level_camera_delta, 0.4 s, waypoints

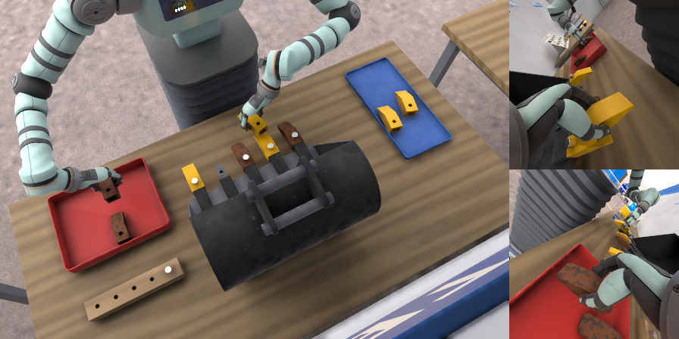R -459 966 433, 1 100 1, 89 -1 45, 33, tips 12 17 105, 20 62 105, 5 62 105. L -47 948 627, 0 100 1, 76 -1 65, 33, tips 13 -16 104, 18 -61 105, 3 -61 105. Base. Camera 1051, -4 90 44, 100 4 0

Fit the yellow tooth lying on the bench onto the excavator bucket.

R483504494500500501485t502521495i499490498m500490497 L403490447499521500486t502480495i499513496m500507498 B500500500
